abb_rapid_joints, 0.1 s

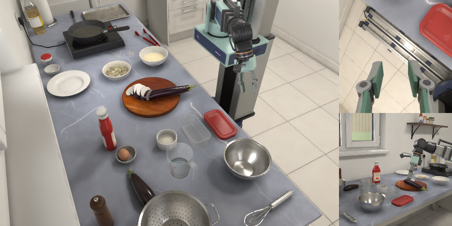R joints -61 105 30 46 14 -84 26, 294 547 219, -4 41 -91, 58 -73 -36, 36. Torso joints 601. Camera 953 1157 922, -31 -64 -71, -89 45 -2
MoveAbsJ [-60.9,104.6,29.8,46.3,13.6,-84.2,26.3], vmax, fine, tool0;
g_MoveTo 35.7;
Set_torso [600.5];

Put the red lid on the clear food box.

MoveAbsJ [-58.3,101.4,18.7,35.0,13.9,-80.6,0.0], vmax, fine, tool0;
